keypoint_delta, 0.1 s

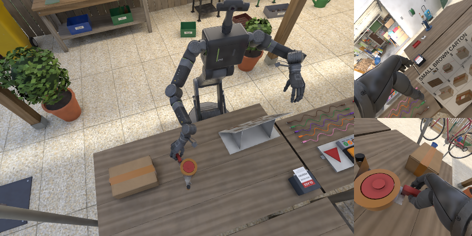R -43 1166 439, 11 97 -21, -90 0 -44, 16, tips 16 40 122, 24 71 125, 3 71 124, -9 32 70, -20 32 77. L 645 917 727, 2 97 -24, -5 24 97, 94, tips 15 7 124, 21 -101 126, 4 -101 126, -13 -102 122, -27 -99 105. Base. Camera 1281, -4 84 54, 100 5 0

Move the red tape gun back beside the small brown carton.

R499526501488499491515499504t504525487i499487497m501488495r500500500l500501501 L500500500500501505501499496t500500500m500499500r500500500l500499500 B500500500
